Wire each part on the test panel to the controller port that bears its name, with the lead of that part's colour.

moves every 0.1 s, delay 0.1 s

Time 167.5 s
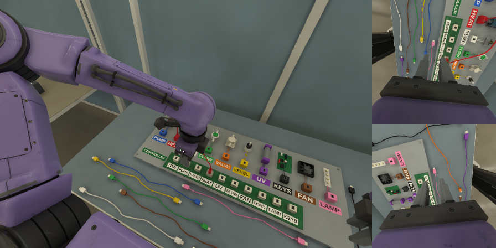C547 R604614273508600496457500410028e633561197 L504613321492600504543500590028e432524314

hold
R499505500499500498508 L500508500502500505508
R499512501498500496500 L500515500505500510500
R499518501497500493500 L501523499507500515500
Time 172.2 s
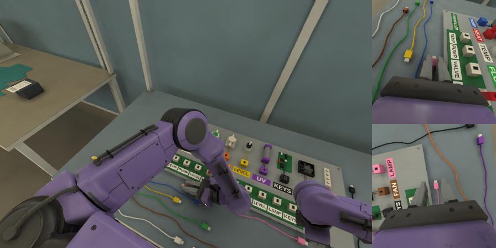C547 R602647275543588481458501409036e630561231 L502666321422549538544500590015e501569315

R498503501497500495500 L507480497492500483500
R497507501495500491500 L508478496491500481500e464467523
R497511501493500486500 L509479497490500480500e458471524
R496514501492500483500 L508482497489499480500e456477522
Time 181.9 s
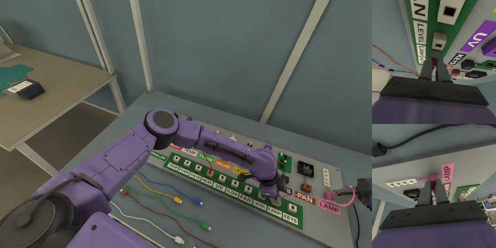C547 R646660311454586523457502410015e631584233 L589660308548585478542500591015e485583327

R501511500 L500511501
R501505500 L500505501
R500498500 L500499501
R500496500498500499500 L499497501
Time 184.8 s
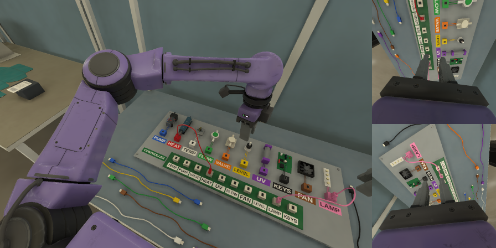C547 R613602295493600504436498424028e632554211 L549601339508600497565498576028e461546330

R436503480495512497500 L449503546504512505500e465508505
R436503480495512497500 L449503545504512505500e469509504
R436503480495513497500 L450503545505512505500e469509502
R437503480495513497500 L450502545504512505500e471509501
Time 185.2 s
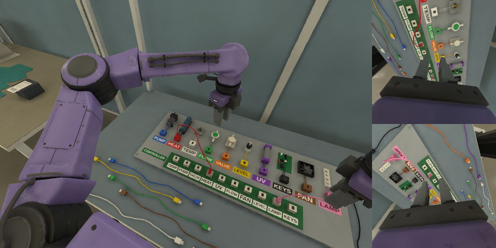C547 R590602288499600499425499434028e630548214 L530602355502600501576498565028e449549331

R439504480496512497500 L451502544504511505500e473510500
R446503482496510498500 L457502539504510504500
R455503485497508498500 L465502531503508503500
R472502491498505499500 L479501518502505502500
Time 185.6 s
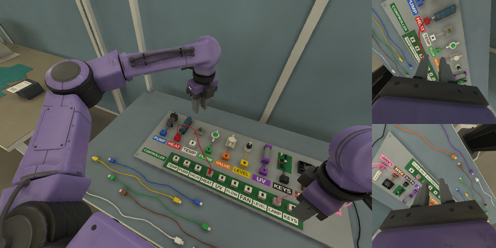C547 R569603280504600494416500446028e624538223 L513603370497600506584500553028e439552331

L491500508
hold
R500500499
R500500500499500501500
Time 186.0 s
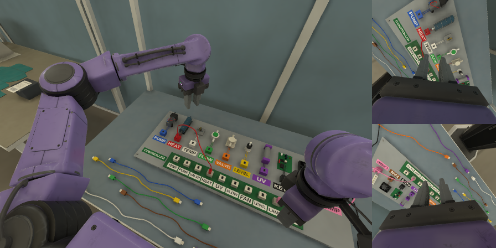C547 R562604278506600492413501450028e621534227 L507603375496600508587500550028e436553331

R499500500
hold
B500500501
B500500507
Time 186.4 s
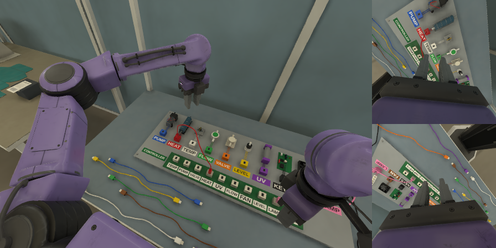C547 R562604278505600492413500450028e621534227 L507603375495600508587500550028e436553331

B500500518
B500500532
L497501501 B500500545
B500500556
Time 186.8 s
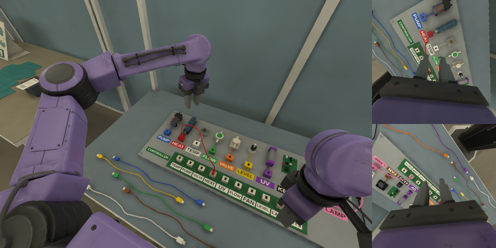C547 R562604278504600492413500450028e620534228 L507603375495600508587500550028e435553331

R498500501 B500500565
Re502503502 B500500571
L499499499 B500500574
B500500576
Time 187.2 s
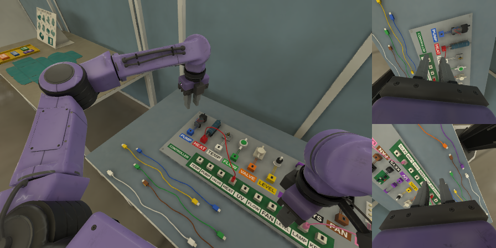C547 R562604278505600491413500450028e621534228 L507603375495600508587500550028e436553331

R500499500 B500500576
L499500500 B500500573
B500500566
B500500558
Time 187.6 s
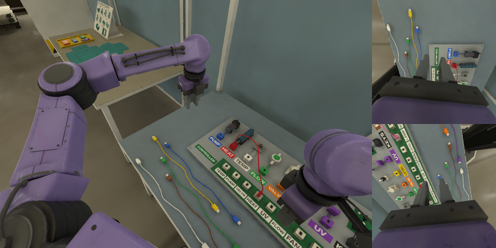C547 R562604278505600491413500450028e621535228 L507603375495600508587500550028e436553331

B500500549
R501500499 L502499499 B500500538
B500500525
R501500499 B500500511
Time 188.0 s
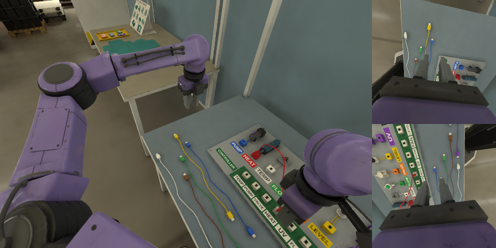C547 R562604278505600491413500450028e621535228 L507603375496600508587500550028e436553331

L503500499
hold
R501500499
hold
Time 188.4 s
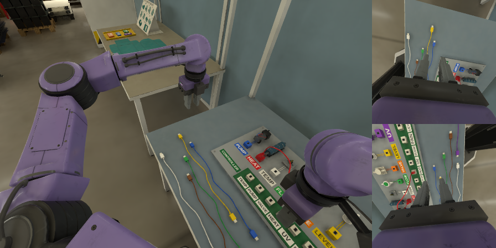C547 R562604278505600491413500450028e621535228 L507603375495600508587500550028e436553331

hold
hold
hold
R500508500498500499508 L501509499505500502508
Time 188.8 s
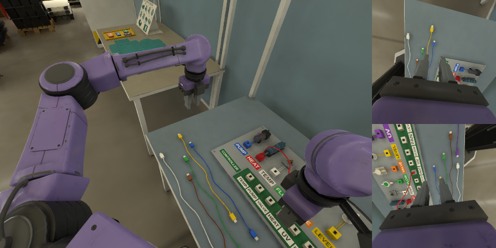C547 R562604278505600491413500450028e621535227 L507603375495600508587500550028e436553331

R500517500496500498500 L501518499510500505500
R500526501493500496500 L501528499514500508500
R501530501492500495500 L502533499516500509500
R501533501491500495500e491507530 L503535498518500510500e510508504
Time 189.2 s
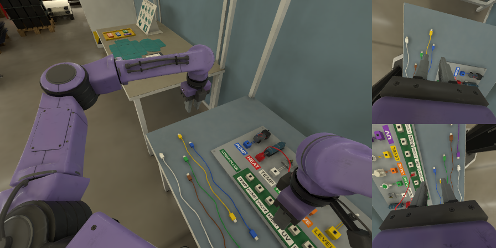C547 R562609278507599487413500450036e620535232 L508609375490598517587500550028e436554332

R501535501491500495500e492511531 L503536498519501510500
R501536500491500495500e491513531 L503536498519501510500
R500536501492500495500e491514530 L502538498518501510500
R500536500493501496500 L502539498518500510500
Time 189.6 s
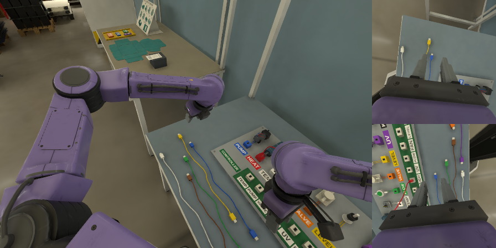C547 R562621279514596476413500450036e616538243 L509622374478590539587500549036e441557333

R500535500493501496500 L502542498518500510500
R501535500493500496500 L502545498519500510500e534518503
R500535500494500496500 L502547498519500510500e536525502
R500532501495500497500 L502549499518501509500
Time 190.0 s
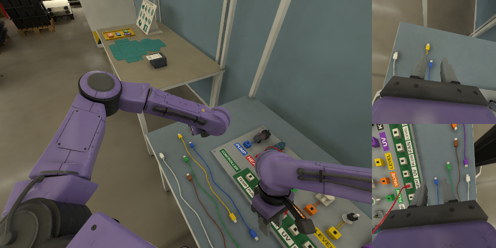C547 R563634279519592466413500451036e612544253 L509637374467575557587500549036e451561334

R500529501495500498500e491519518 L502549499517501509500
R500524501496500498500e493520514 L501544498515501508500
R500519500497500498500 L501535498513500507500
R500511500 L500521499
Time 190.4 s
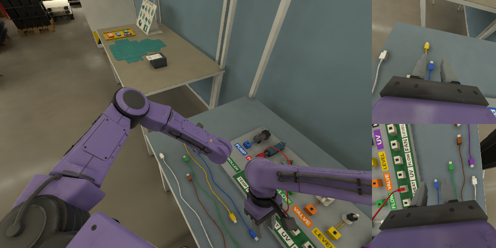C547 R563645279522589460413500451036e608551261 L510655373460557572587500549036e465573334

hold
R499501499
hold
hold
